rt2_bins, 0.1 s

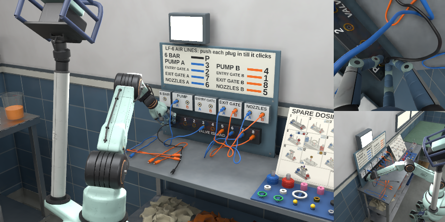R 635 360 961, 62 -12 -77, -28 89 -36, 5, tips 0 -22 145, 4 1 148, -5 1 148. Base. Camera -728 -995 1677, 67 67 -32, 70 -71 -3

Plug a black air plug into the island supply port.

0 129 128 128 128 128 128 167 128 128 128 128 128 128 128 128 128 128 128 128
